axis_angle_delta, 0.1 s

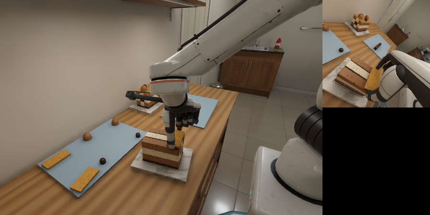R 461 77 143, -5 -2 -100, 21 -98 1, 60, tips 21 10 176, 21 121 178, 9 62 96, -14 58 85, -31 57 77. Base. Camera 261 506 509, 46 -75 -47, -85 -52 -1

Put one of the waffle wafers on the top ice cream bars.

position: 0.0 0.0 -0.4; rotation: -0.68 -0.68 0.26 0.2; gripper: 4.5; thumb: 0.0 0.5 0.0; index: 0.0 -0.5 0.0; middle: 0.0 0.0 0.0; ring: 0.0 0.0 0.0; little: 0.1 0.0 0.1
base: 0.0 0.0 0.0
